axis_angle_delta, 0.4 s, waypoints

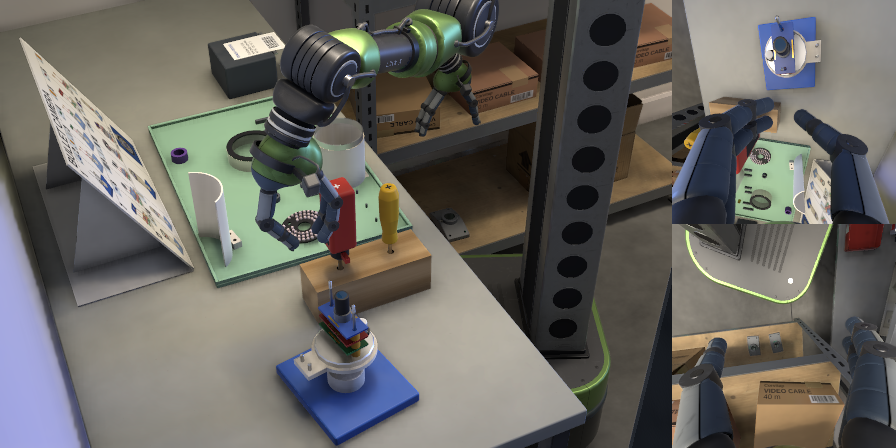R 116 -246 655, 6 15 -99, 91 40 12, 126, tips 0 -75 146, 12 74 147, -12 74 147. L 387 669 1094, -15 7 -99, 91 39 -11, 22, tips 0 20 146, 12 -19 147, -12 -20 147. Base. Camera 298 1639 1902, 4 -77 -63, -100 -1 -4

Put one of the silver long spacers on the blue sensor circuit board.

right position: 0.0 0.0 0.0; rotation: 0.82 -0.53 0.21 0.1; index: 0.0 0.0 0.0; middle: 0.0 0.0 0.0
left position: 7.1 -9.6 -0.4; rotation: -0.05 0.13 -0.99 33.4; gripper: 2.2; thumb: 0.0 0.0 0.0; index: 0.0 0.0 0.0; middle: 0.0 -0.1 0.0
base: 0.0 0.0 0.0
